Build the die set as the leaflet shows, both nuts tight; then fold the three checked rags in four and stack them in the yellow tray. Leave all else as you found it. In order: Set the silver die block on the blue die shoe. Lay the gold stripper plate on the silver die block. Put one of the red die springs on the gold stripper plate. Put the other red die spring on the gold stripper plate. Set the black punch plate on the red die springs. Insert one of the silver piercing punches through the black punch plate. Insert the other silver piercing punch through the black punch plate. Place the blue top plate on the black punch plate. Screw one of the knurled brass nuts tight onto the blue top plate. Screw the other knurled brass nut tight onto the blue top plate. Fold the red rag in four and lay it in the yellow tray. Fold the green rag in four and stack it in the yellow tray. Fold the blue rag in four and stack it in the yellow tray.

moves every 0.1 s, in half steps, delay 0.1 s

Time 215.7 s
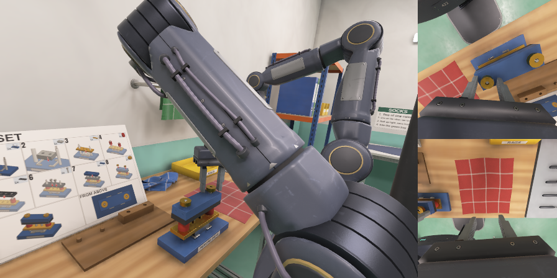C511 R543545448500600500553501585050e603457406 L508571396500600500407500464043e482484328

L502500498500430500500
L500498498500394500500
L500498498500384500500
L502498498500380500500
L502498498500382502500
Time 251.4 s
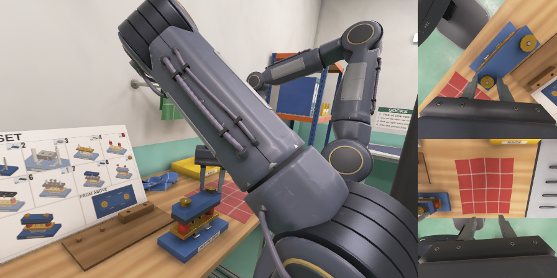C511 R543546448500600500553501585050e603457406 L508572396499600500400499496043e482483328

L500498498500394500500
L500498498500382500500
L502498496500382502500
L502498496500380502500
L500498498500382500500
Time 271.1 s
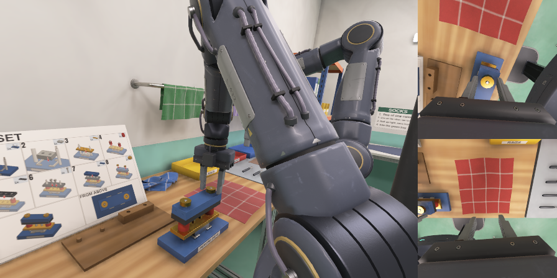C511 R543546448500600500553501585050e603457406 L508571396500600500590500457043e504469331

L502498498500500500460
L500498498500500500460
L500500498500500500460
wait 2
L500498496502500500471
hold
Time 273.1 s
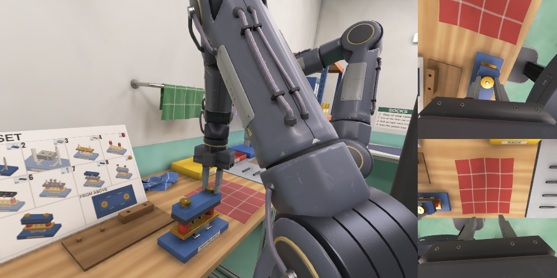C511 R543546448500600500553501585050e603457406 L508572396500600500589500455028e503469331

L500498496500522500500
L500498496500522500500
L502498498500520500500
L502498498500522500500
L502498498502524500500
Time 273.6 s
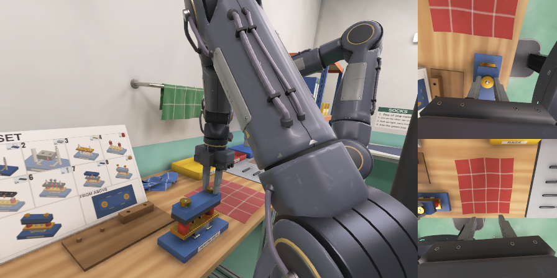C511 R543546448500600500553501585050e603457406 L508572396500600500579500439027e502470331

L502498498500520500500
L500498498500514500500
L502498498500512500500
L500498498500512500500
L500498496500512500500
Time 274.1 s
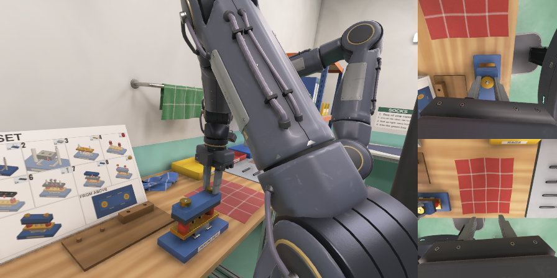C511 R543546448500600500553501585050e603457406 L508572396500600500571500430028e501470331

L500498496500510500500
L500498496500510500500
L500498498500510500500
L500498498500498500500
hold
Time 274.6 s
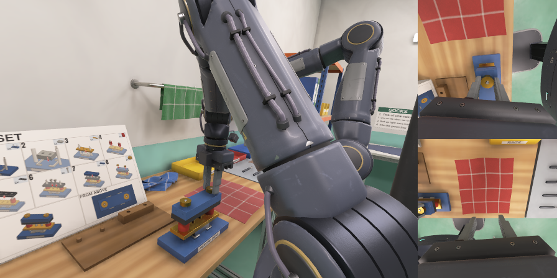C511 R543545448500600500553501585050e603457406 L508572396500600500567500426029e500471331

hold
hold
hold
L500498498500500500514
hold
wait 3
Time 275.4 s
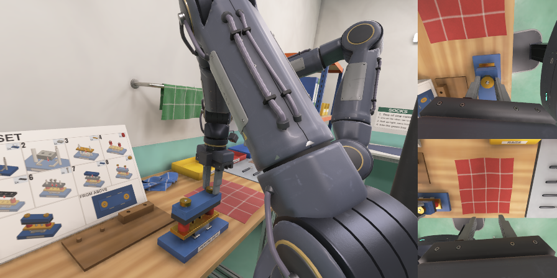C511 R543546448500600500553501585050e603457406 L508571396500600500568500427043e500471331

L502500496
hold
hold
hold
L500484498
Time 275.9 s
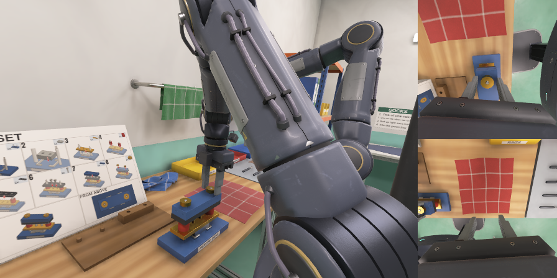C511 R543546448500600500553501585050e603457406 L508571396500600499568499427043e500471331

L500466498500498500500
L500452500502492500500
L498448502502486500500
L494458506500476500500
L492472510500466500500
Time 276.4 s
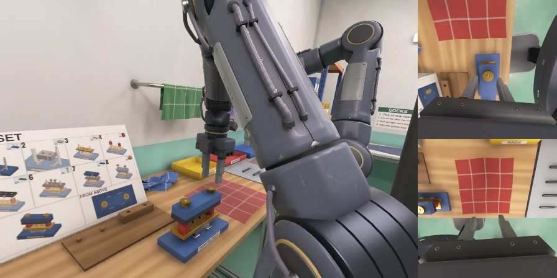C511 R543545448500600500553501585050e603457406 L507561397500600500576500435043e502467327

L491480512500462500500
L489484511500462500500
L492488510500462500500
L492492510500464500500
L492492510500464500500
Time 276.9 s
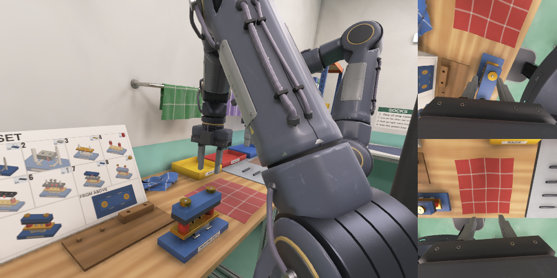C511 R543546448500600500553501585050e603457406 L505557400500600500594500465043e505467329

L490490509500464500500
L492490510500464500500
L492490510500462500500
L492490510500462500500
L490490509500462502500
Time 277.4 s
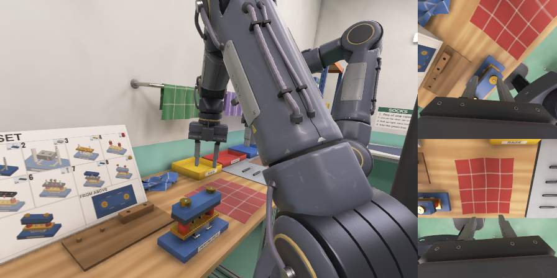C511 R543546448500600500553501585050e603457406 L502555404500600499600500500043e507467331

L491492512502464502500
L492492510502464500500
L492490510500464500500
L492490510500464500500
L491490512500464500500
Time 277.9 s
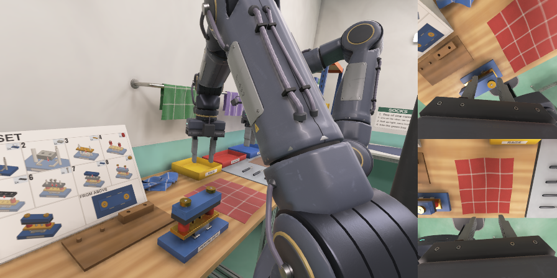C511 R543546448500600500553501585050e603457406 L499553407500600500594500534043e509468334

L490490509500464500503
L492490510502464500500
L492490510502462500500
L492492510500462500500
L490492509500464500500
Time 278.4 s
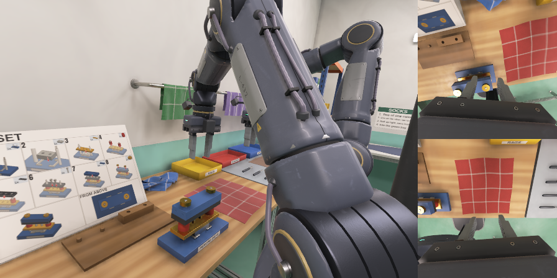C511 R543546448500600500553501585050e603457406 L496550411500600500574500567046e511469337

L492492508500470500500
L494492506500474500500
L496494504500480500500
L498496502500486500500
L500496500
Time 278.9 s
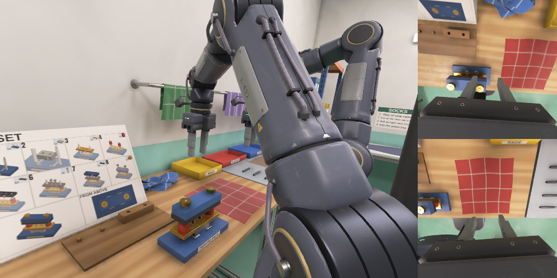C511 R543546448500600500553501585050e603457406 L495549413500600500560500580046e512470339

hold
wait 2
R500498496 L500500496
L498500496
R498498494 L498498494 B500499500
R496498494 L498498494 B500498500
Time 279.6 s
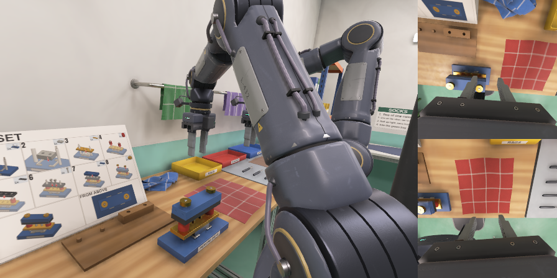C511 R543545447500600500553501585050e603457406 L495549413500600500560500580046e512470339

R496498494 L496498492 B500497499
R496498492 L495498490 B500496499
R497498490 L495498490 B500495500
R495498488 L497500490 B500495500
R493498488 L495500488502498500500 B499495499
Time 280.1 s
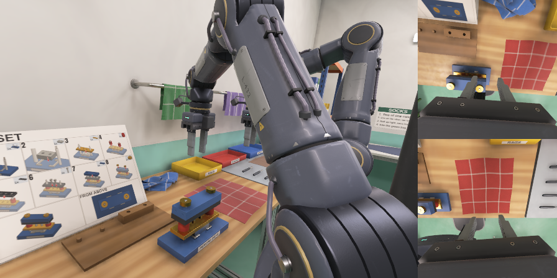C511 R543545448500600500554501584050e604457408 L495549413500600500560500580046e513469340

R493498488 L493498486 B499494499
R493498486 L493496484 B500493499
R491500486500498500500 L491498486 B500492499
R489500483 L489500483 B500492499
R489498481 L489498481 B500492499
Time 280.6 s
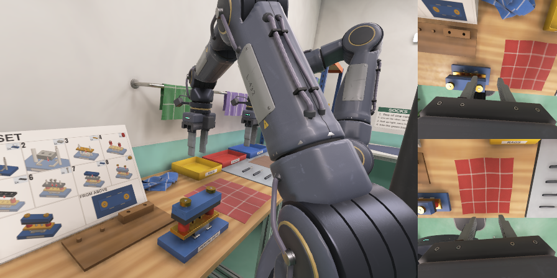C511 R543546448500600499553501585050e606457411 L495549413500600500559499581046e514468340

R487498481 L489498479 B499491499
R487498481 L487498479 B499490498
R489498479 L489498479 B500489498
R485498477 L485498477500498502500 B500489499
R483498479 L483500477 B499488499
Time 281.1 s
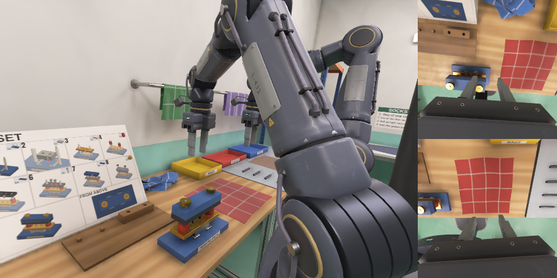C511 R543545447500600500554501584050e609457416 L495549413500600501560499580046e516466341

R485498477500498500500 L485500475 B499488498
R485498477 L487498475 B500488498
R481498475 L483498473 B500487498
R481498473 L481498473 B499486498
R483500473 L483498473500498500500 B499486498
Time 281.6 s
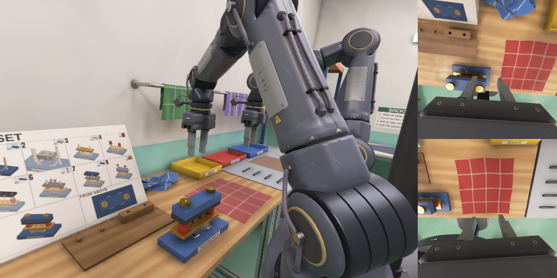C511 R543545448500600500553500585050e611457422 L494549413500600500560500580046e519464342

R483498473 L483498471 B499486498
R479498473 L481498471 B499485498
R479498473500498500500 L481498471 B500484498
R481500473 L481500471 B500485498
R479500471 L480500469500498500500 B499484498
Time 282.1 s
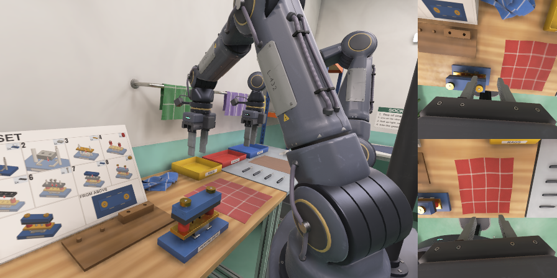C511 R543545448500600500553500585050e614457429 L495549413500600500560500580046e522463344

R480498469 L482498469 B499484498
R480498469 L482498469 B499483498
R477498471500498500500 L480500469 B499483498
R477498471 L480498469 B500484498
R478498469 L478498465500498500500 B500483498
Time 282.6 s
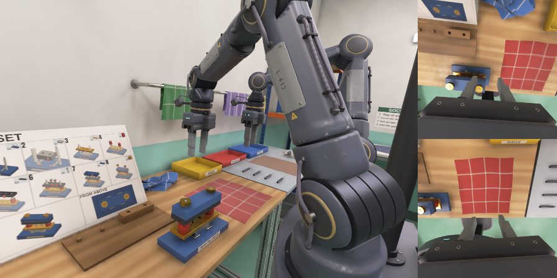C511 R543545448500600500553500585050e615457437 L495549413500600501559500580046e526462346

R478500469 L478500467 B499483497
R480500469500498502500 L480498469 B499483497
R480498469 L480498467 B499483498
R478498469 L478498465500498500500 B499482498
R478498469 L480498469 B499482498
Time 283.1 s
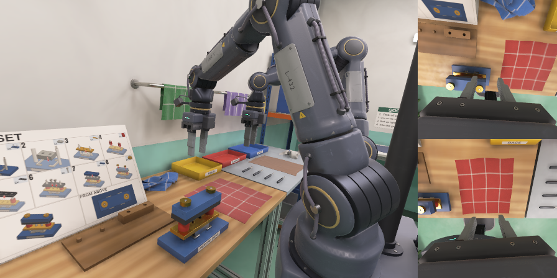C511 R543545448499600500553501585050e616457444 L495549413500600500559500580046e530461349

R478498467 L480498467 B499482498
R478500469500498500500 L480500469 B499483497
R480500469 L480498467500498500500 B500483497
R478498469 L478498467 B500482498
R477498471 L480500467 B499482498
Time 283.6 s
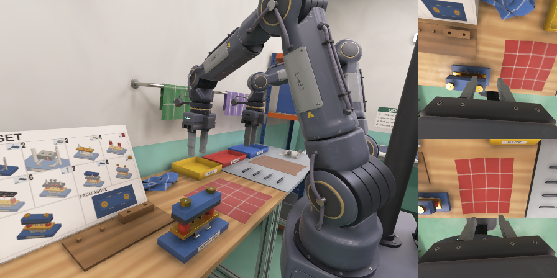C511 R543545447500600500553500585050e616458451 L495549413500600501559499581046e535460352

R479498471 L480500469 B499483498
R480498469500498500500 L480498467 B499483498
R478500469 L478498467498498500500 B499483497
R479500471 L482498469 B499483497
R479498471 L481498471 B500483498
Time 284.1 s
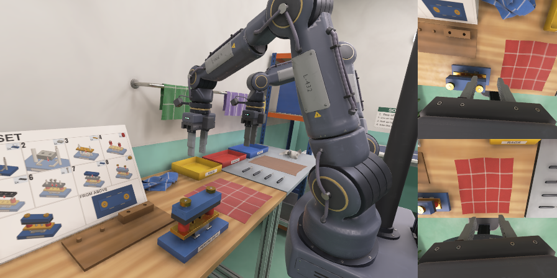C511 R544545448500600500554500584050e616458457 L495549413500600500559500581046e540460356

R479500471500498502500 L481498471 B500484498
R479500471 L479500471 B499484498
R481498473 L482500469500498500500 B499484498
R483498473 L483498471 B499485498
R481500475 L481498473 B499485498
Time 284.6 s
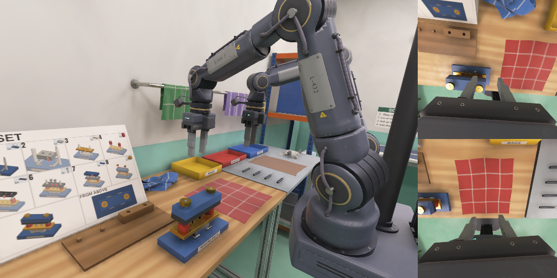C511 R544545448499600500553500585050e616459462 L495549413500600500559500581046e544460360

R481498475500498500500 L483498473 B500485498
R483498475 L483498473 B500485498
R483500477 L485498475 B499486498
R485500477 L485498477500498500500 B499487498
R485498475 L485498475 B500487498
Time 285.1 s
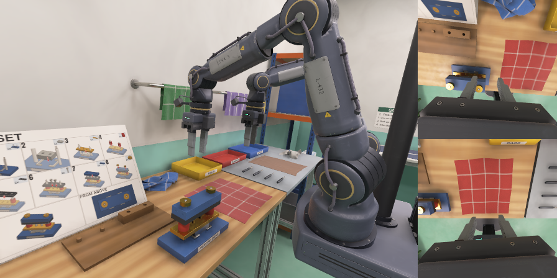C511 R544546448500600500553500585050e616460466 L495549413500600500560500580046e548460364

R485498479 L485500477 B500488498
R485500481500498500500 L487500479 B499489499
R487498479 L489498477 B499489499
R489498481 L491496480 B499489498
R489498481 L489498481500498502500 B500489498
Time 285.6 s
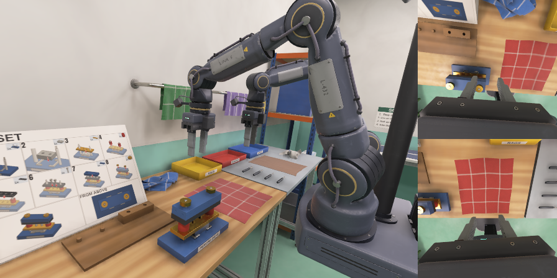C511 R544545448500600500553500585050e615462469 L495549413500600500560500580046e551460367

R489500483 L489500483 B500490499
R491500486 L491500486 B500491499
R491498486 L491498486 B499492499
R493498486 L493496486 B499493499
R493498488 L495498486 B500493499
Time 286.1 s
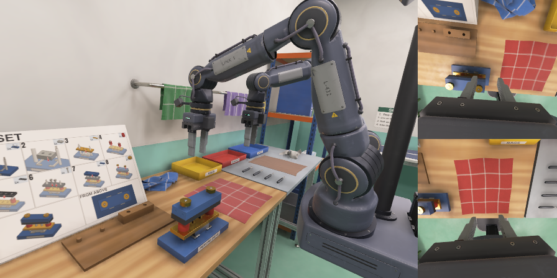C511 R544545448500600500554500584050e615463470 L495549413500600500559500581046e554460370

R495500490500498500500 L495498488 B500493499
R494500492 L494498492 B500494499
R496498492 L496498492 B500495499
R496498492 L496498492 B500496500
R496498494 L498498492 B500496500
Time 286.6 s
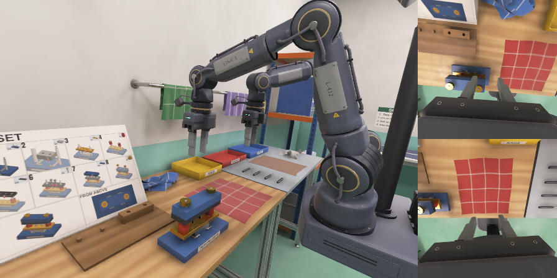C511 R544545448500600500553500585050e615463472 L495549413500600500559500580046e555461372

R498498494 L498498494 B500497500
R500500496 L500500496 B500498499
B500498499
R502498498 L502498498
R502498500
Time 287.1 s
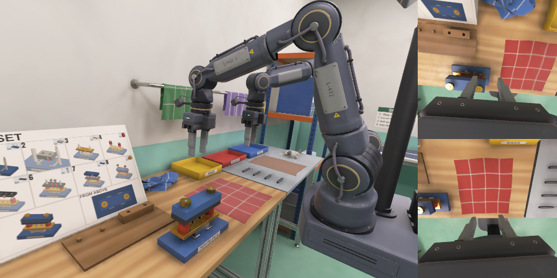C511 R544546448500600500553500585050e615464472 L495549414500600500560500580046e556461373

hold
hold
hold
R506508496 L505504512
R508518492 L509512526
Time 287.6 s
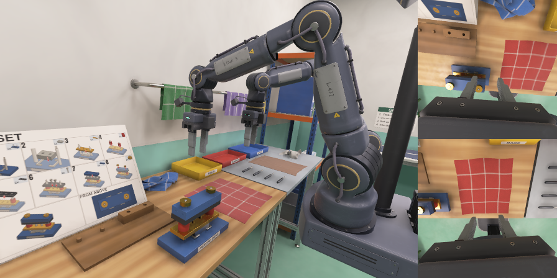C511 R544546448500600500553500585050e615464472 L495549414500600500560500580046e556461373

R513528489500502500500 L512520543
R515534487500504500497 L515526553
R517542485 L517528561
R517544483500504500500 L517530567
R517546483 L517532567
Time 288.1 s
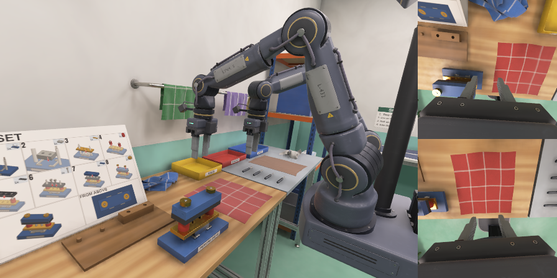C511 R547555445500600500555500584047e613464470 L498556427500600500560500580046e552463383

R517546483500504500500 L517532567
R517546483 L519532567
R515544483500502502500 L517532567
R515548483500502502500 L517532569
R515546485500502500497 L517532565
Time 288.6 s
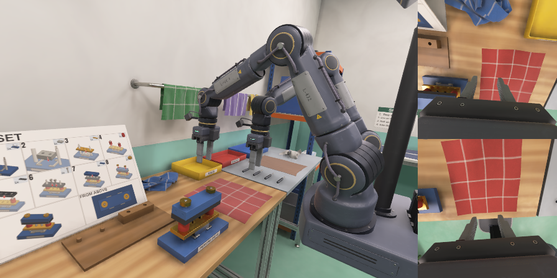C511 R550568440500600500557500582047e609466467 L502565445500600500559500580046e548469396

R515548487500502500500 L517532565
R513548489 L517534565
R510548491498502500500 L517538563
R508548492 L515544557
R506550494500502500500 L514554549
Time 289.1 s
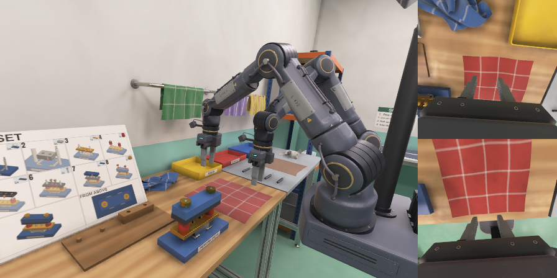C511 R553582437500600500559500581044e603470464 L506575463500600500560500580046e546477410

R504552496 L510562539
R502550498 L507566522
R502548498 L503568510
R502544498 L502566504
R502536500 L502552500
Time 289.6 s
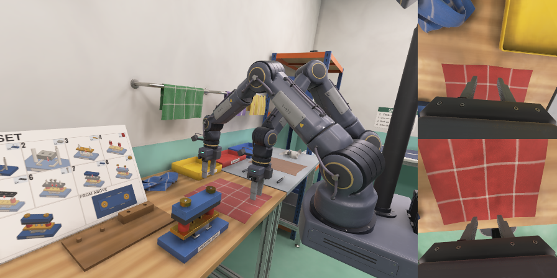C511 R553596436500600500560500580044e595476461 L507593470500600500560500580046e542487420

R502528500 L502540498
R502518500 L502526498
L502510500
L502502500
hold
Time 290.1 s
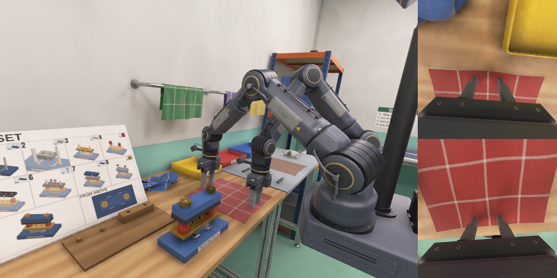C511 R553601436500600500560500580044e593479460 L507601470500600500560500580046e541490422

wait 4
R504500502
L504498502
hold
L502498500
hold
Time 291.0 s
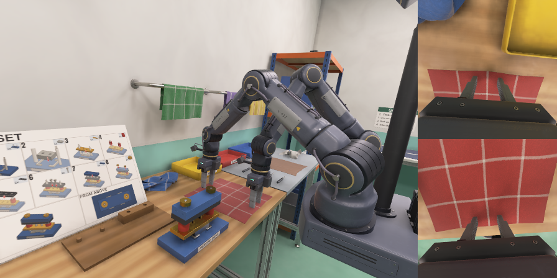C511 R554601436500600500560500580044e593479460 L508601471500600500560500580046e541490422

hold
R502504498 L502502498
R502508498 L500508498
R500508500 L500510498
R500506500 L500506498
R502506500 L502506498500500500497
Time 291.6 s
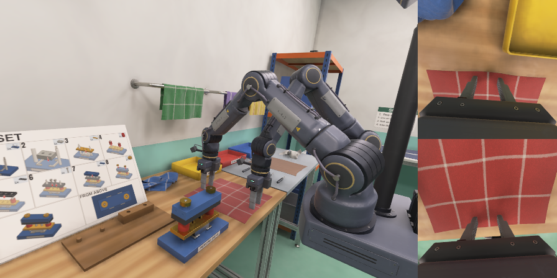C511 R554602436500600500560500580044e592479460 L507602470500600500560500580046e540491422

L502506498500500500508
hold
R502504500500500500494 L502506498500500500492
L502504498
hold
hold
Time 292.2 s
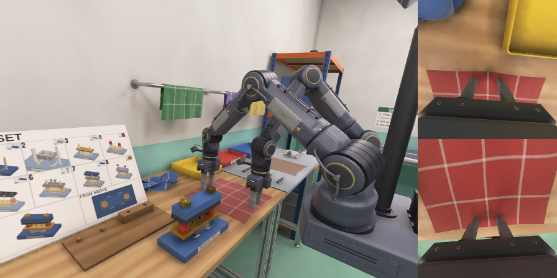C511 R554602436500600500560500580038e592479460 L507602470499600501560500580046e540491422

hold
R502502500
R502502500500500500494 L502504498498500500495
R502504500
hold
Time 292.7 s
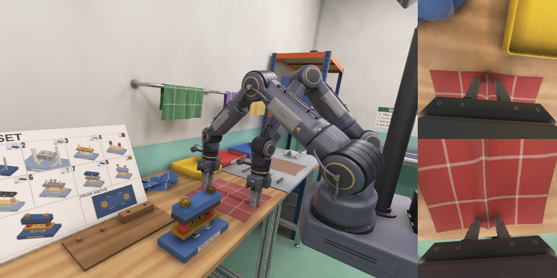C511 R554602436500600500559500580032e592479460 L507602470499600500560500580033e541491422

hold
R502504500500500500495 L502504498500500498494
hold
R502504500500500500494 L502504498500500500495
hold
R502504500500500502494 L502504498500500500494
